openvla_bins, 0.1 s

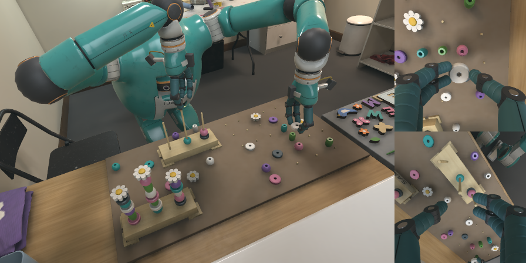R -41 -93 670, 11 75 66, 23 -66 71, 37, tips 0 -28 146, 12 27 147, -12 27 147. L 294 -22 688, 13 75 65, 13 64 -76, 25, tips 0 21 146, 12 -20 147, -12 -21 146. Base. Camera 581, -12 -75 -65

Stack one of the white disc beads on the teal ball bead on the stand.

111 134 122 128 124 125 77 128 128 128 128 128 128 128 128 128 111 122 125 130 133 134 20 128 128 128 128 128 128 128 128 128 128 128 128
